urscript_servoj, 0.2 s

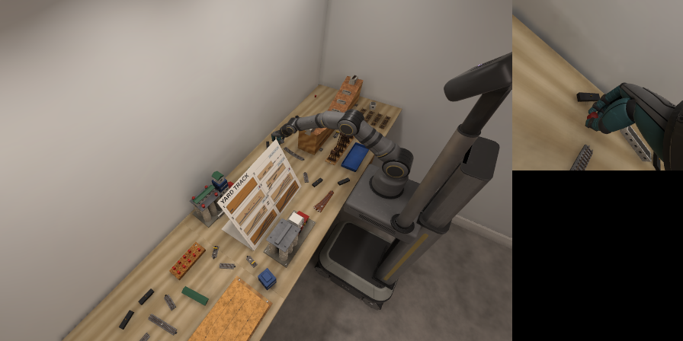R joints -6 52 -8 72 -3 20 15, 670 6 48, 0 0 -100, 99 -16 0, 6, tips 12 28 105, 18 47 106, 3 46 105. Torso joints 572. Base. Camera 49 900 1091, 44 -48 -76, -80 -60 -8
servoj([-0.1089, 0.9047, -0.1403, 1.2568, -0.0582, 0.3520, 0.2688])
rq_move(235)
set_thumb([0.012, 0.028, 0.105])
set_index([0.018, 0.047, 0.106])
set_middle([0.003, 0.046, 0.105])
set_torso([0.572])
set_base([0.000, 0.000, 0.0000])

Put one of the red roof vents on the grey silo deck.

servoj([-0.1148, 0.8715, -0.1379, 1.2785, -0.0608, 0.3628, 0.2639])
rq_move(255)
set_thumb([0.014, 0.034, 0.104])
set_index([0.018, 0.041, 0.104])
set_middle([0.003, 0.046, 0.104])
set_base([0.000, 0.000, -0.0001])
